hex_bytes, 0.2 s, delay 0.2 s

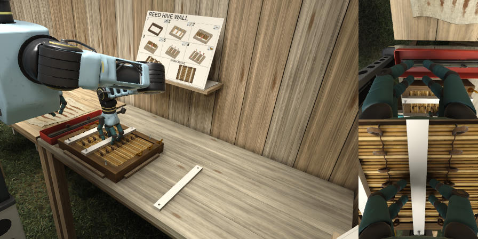R -270 573 934, 0 100 0, 82 0 -57, 43, tips 19 -30 130, 19 29 131, -19 29 131, -19 -29 131. L -561 508 1043, 0 100 0, 57 0 82, 16, tips 19 16 131, 19 -16 131, -19 -16 131, -19 16 131. Base. Camera 633, 3 44 90, 100 -7 0

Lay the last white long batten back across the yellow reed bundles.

7FD8786F28008008009DA800800800800800800800800800800800800800800800800800800DA3800800800800800800800800800800800800800800800
